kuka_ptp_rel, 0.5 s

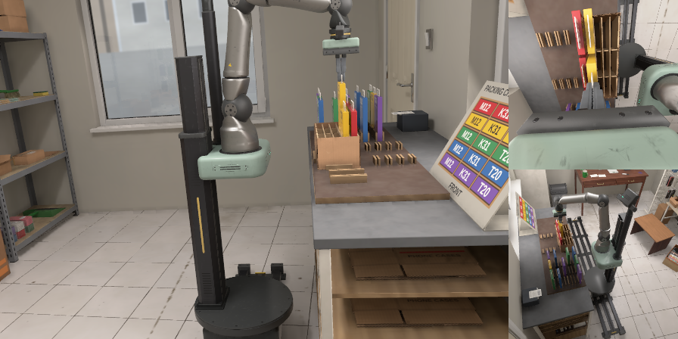R joints 17 3 -7 102 0 75 65, 417 -169 1146, 0 0 -100, -100 -1 0, 1. Torso joints 496. Base. Camera 317 -1680 1251, -13 96 -25, 99 12 -7

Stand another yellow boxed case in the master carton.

PTP_REL {A1 -0.01, A2 2.63, A3 -0.20, A4 8.11, A5 0.41, A6 -10.72, A7 -0.41}
GRIP(0.0)
